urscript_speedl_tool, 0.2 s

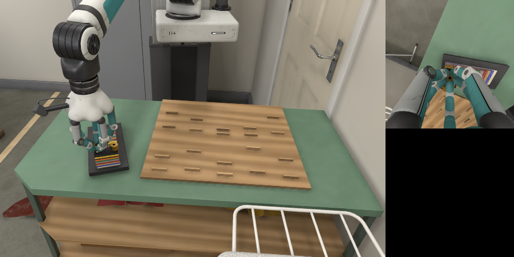R -222 453 573, 0 100 0, 45 0 89, 14, tips 0 -15 146, 15 -5 147, 9 12 147, -9 12 147, -14 -5 147. Base. Camera 540, 2 57 82, 100 -3 0

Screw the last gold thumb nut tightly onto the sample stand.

speedl(in_tool([0.003, -0.001, 0.022, 0.00, 0.00, 0.00]), a=5)
rq_move(255)
set_thumb([0.000, 0.000, 0.000])
set_index([0.000, 0.000, 0.000])
set_middle([0.000, 0.000, 0.000])
set_ring([0.000, 0.000, 0.000])
set_little([0.000, 0.000, 0.000])
set_base([0.000, 0.000, 0.00])
